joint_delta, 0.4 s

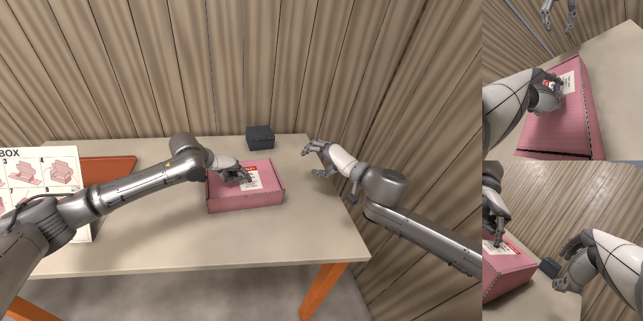R joints 21 60 -38 105 -16 -5 77, 676 -252 941, 60 38 -70, 59 38 71, 53, tips 13 16 134, 25 85 135, 6 86 135, -12 86 132. L joints 53 37 -56 103 61 -56 6, 655 16 861, 4 -8 -100, -47 88 -9, 0, tips 27 -85 102, 31 -118 132, 5 -44 70, -11 -41 63. Torso joints 691. Base. Head -2 39. Camera 140 -4 1400, 77 -2 -64, -3 -100 0

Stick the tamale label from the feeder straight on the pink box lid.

R501500499500500500500501t500500500i500500500m500500500r500500500 L488506488546474474534500t500500500i503512503m500501499r500500500 B500500500 E500500
